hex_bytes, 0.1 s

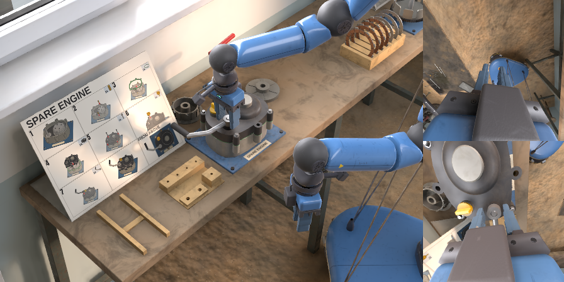R 43 1271 1402, 6 100 7, 71 1 -70, 42. L 211 1254 1021, 0 100 0, -16 0 99, 24. Base. Camera 1402, 0 70 72, 100 0 0

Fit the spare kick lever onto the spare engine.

8077FE7B28008008008D0800800800800800800BFD800800800
